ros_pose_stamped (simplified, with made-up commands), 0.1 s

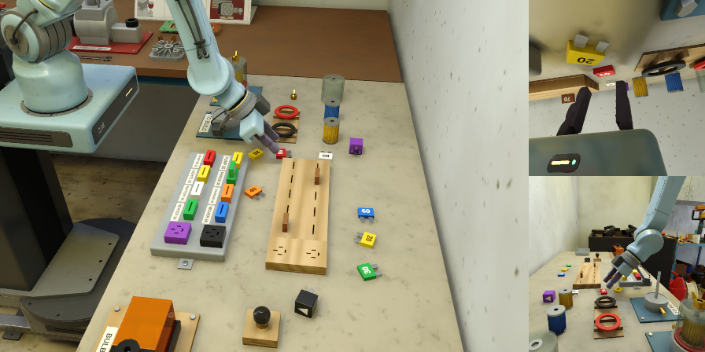R 602 -82 39, 64 9 -76, -15 99 0, 39. Camera 709 -975 620, -11 79 -61, 99 14 0
pose: {position: {x: 0.6018, y: -0.0822, z: 0.0393}, orientation: {x: -0.071, y: 0.936, z: 0.024, w: 0.345}}
gripper: {position: 0.0387}

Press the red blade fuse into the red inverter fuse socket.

pose: {position: {x: 0.6073, y: -0.0809, z: 0.0299}, orientation: {x: -0.077, y: 0.937, z: 0.026, w: 0.340}}
